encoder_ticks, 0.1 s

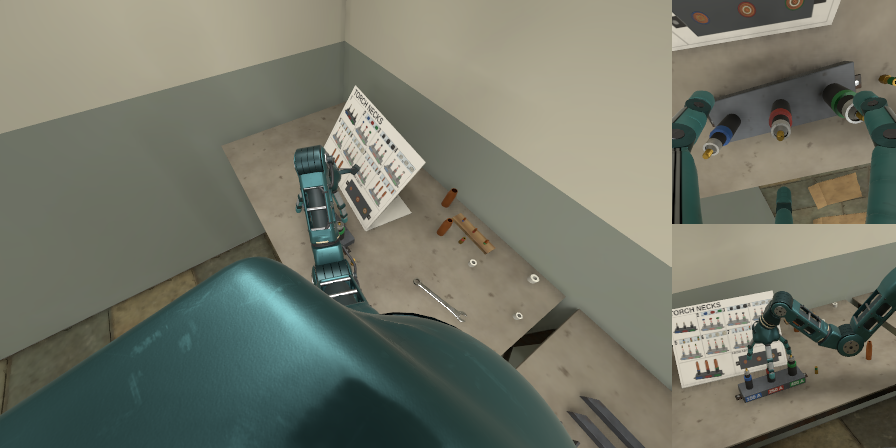R joints -62 32 103 -17 -98 -161, 333 412 121, -1 -1 -100, -81 -58 1, 148, tips 0 -84 153, 72 42 153, -72 42 153. Torso joints 679. Base. Camera 74 53 709, 34 40 -85, 76 -65 0
1342,2414,3215,1858,931,213,148,0,-84,153,72,42,153,-72,42,153,679,0,0,2048

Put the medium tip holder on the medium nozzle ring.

1347,2421,3220,1845,923,214,147,0,-78,153,70,41,153,-70,41,153,679,0,0,2048
